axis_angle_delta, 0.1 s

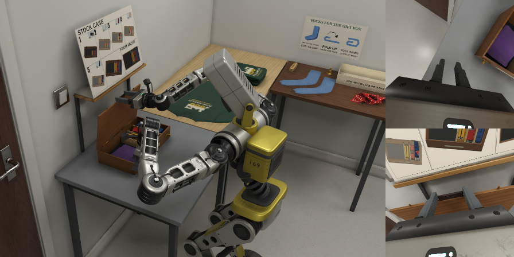R 627 95 283, 98 18 -13, 18 -98 0, 60. L 341 328 163, 26 14 -96, 46 -89 0, 25. Base. Camera -529 1288 1199, 45 -71 -55, -82 -57 6

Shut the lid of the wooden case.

right position: -4.8 -0.8 -1.5; rotation: -0.15 0.99 0.00 4.6; gripper: 5.5
left position: 0.0 0.0 0.0
base: 0.0 0.0 0.0
